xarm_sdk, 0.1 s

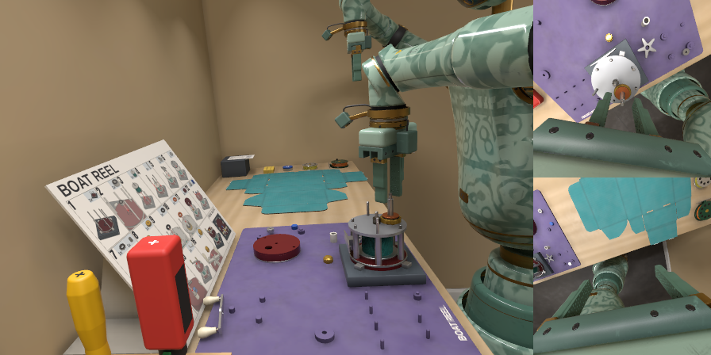R 391 -238 371, 0 0 -100, 0 -100 0, 110. L 366 265 158, 1 -1 -100, -63 -78 0, 37. Base. Camera 446 907 358, 21 -95 -24, -98 -19 -10
right.set_servo_cartesian([391.3, -237.5, 370.9, -180.0, 0.1, 0.0])
right.set_gripper_position(850)
left.set_servo_cartesian([365.7, 265.1, 157.5, -179.9, -0.5, -39.1])
left.set_gripper_position(289)
base.move(0.0, 0.0, 0.0)

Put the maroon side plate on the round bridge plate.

right.set_servo_cartesian([391.3, -237.6, 370.8, -180.0, 0.1, 0.0])
left.set_servo_cartesian([385.6, 259.5, 188.6, -179.8, -0.3, -41.8])
left.set_gripper_position(598)
base.move(0.0, -0.1, 0.0)
